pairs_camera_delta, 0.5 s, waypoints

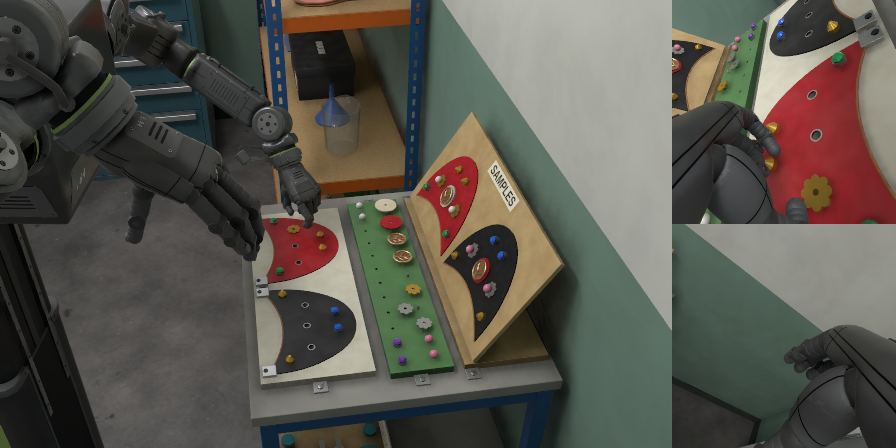R -119 8 621, 2 80 60, 100 1 -5, 81, tips 13 -10 103, 18 89 104, 3 90 105, -11 90 102, -24 88 86. L -75 -5 1498, 2 80 60, -57 -48 66, 25, tips 13 -13 91, 14 -65 92, 5 -37 60, -8 -34 53, -18 -33 48. Base. Camera 923, -2 -80 -60

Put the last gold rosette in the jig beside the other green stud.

R: position x=+0 y=+1 z=-1 | L: position x=+149 y=+62 z=-113 rotation rx=-0.4 ry=-19.5 rz=-15.1 grip=+1 thumb thumb_x=+0 thumb_y=+0 thumb_z=+0 index index_x=+0 index_y=+0 index_z=+0 middle middle_x=+0 middle_y=+0 middle_z=+1 ring ring_x=+0 ring_y=+0 ring_z=+2 little little_x=+0 little_y=+1 little_z=+1 | base forward=+0 left=+0 turn_left=+0.0
